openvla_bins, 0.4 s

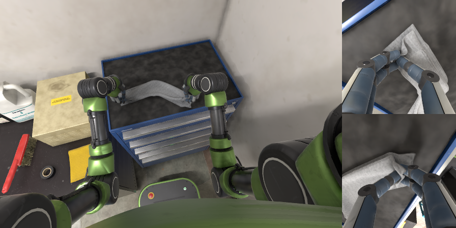R 83 -83 803, -10 35 93, 63 75 -21, 0, tips 0 -5 146, 12 6 147, -12 8 147. L -235 -80 800, 5 32 95, 32 -90 29, 0, tips 0 4 146, 12 -6 147, -12 -7 147. Base. Camera 1311, 0 -46 -89

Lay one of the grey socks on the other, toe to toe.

128 130 127 128 127 129 28 128 99 140 128 150 136 128 150 136 128 130 127 129 128 128 24 128 157 141 128 106 136 128 106 136 128 128 128
